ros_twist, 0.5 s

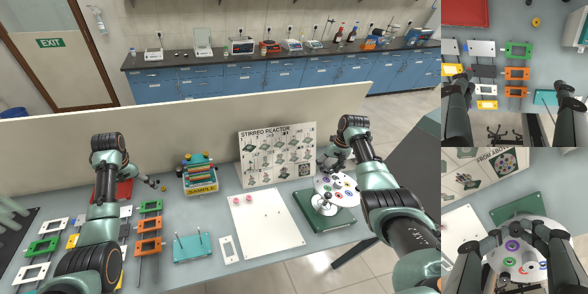R 542 -581 191, 0 0 -100, -32 -95 0, 16, tips 0 -16 145, 12 16 146, -12 17 146. L 603 217 203, 0 0 -100, 0 -100 0, 126, tips 0 75 145, 12 -74 147, -12 -74 147. Base. Head -12 42. Camera 137 -21 795, 72 -16 -67, -21 -98 0

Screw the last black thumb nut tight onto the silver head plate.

right_twist: {linear: {x: 0.002, y: -0.003, z: -0.001}, angular: {x: 0.00, y: 0.00, z: -2.13}}
right_gripper: {position: 0.001}
right_thumb: {thumb_x: 0.000, thumb_y: -0.014, thumb_z: 0.006}
right_index: {index_x: 0.000, index_y: 0.015, index_z: 0.007}
right_middle: {middle_x: 0.000, middle_y: 0.013, middle_z: 0.005}
left_twist: {linear: {x: 0.000, y: 0.000, z: 0.000}, angular: {x: 0.00, y: 0.00, z: 0.00}}
left_gripper: {position: 0.126}
left_thumb: {thumb_x: 0.000, thumb_y: 0.000, thumb_z: 0.000}
left_index: {index_x: 0.000, index_y: 0.000, index_z: 0.000}
left_middle: {middle_x: 0.000, middle_y: 0.000, middle_z: 0.000}
cmd_vel: {linear: {x: 0.000, y: 0.000}, angular: {z: 0.000}}
head: {pan: 0.00, tilt: 0.00}
